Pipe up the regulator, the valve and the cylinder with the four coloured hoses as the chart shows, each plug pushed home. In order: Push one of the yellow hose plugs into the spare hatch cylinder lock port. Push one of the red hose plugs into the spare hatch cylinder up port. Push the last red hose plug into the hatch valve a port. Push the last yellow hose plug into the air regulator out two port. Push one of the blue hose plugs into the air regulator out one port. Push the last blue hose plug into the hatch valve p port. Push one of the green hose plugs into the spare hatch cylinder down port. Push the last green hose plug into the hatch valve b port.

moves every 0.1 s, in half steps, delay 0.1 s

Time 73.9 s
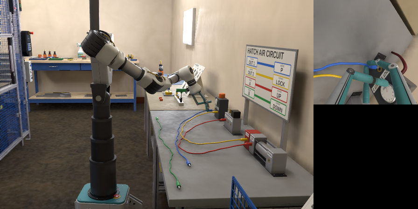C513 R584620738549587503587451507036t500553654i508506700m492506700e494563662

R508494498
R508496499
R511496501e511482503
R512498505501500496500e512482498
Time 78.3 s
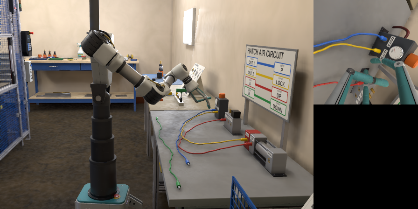C513 R580609708561579494579439491052t500553654i519511699m481511699e495574634

R488502359497540499500e483526434
R486502359497540499500e479524435
R484502360497540499500e477524436
R480502361497540499500e475524437
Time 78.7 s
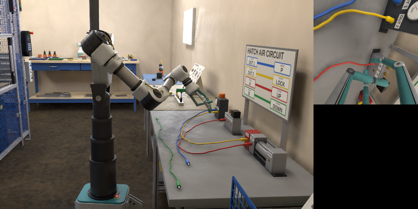C513 R578610684559579480574438474052t500553654i519511699m481511699e491578623

R477502363497540497500e473522437
R473502364497540497500e471522438
R468502363497540497500e470520438
R465504364497540499500e468518439
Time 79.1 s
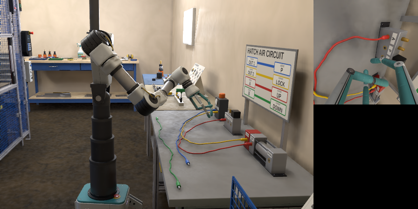C513 R574610660554578467566437459052t500553654i519511699m481511699e486582612

R463504365497540499500e466516440
R459502368496540499500e464514442
R459500372496538499500e443536474
R455500374497538499500e416562519
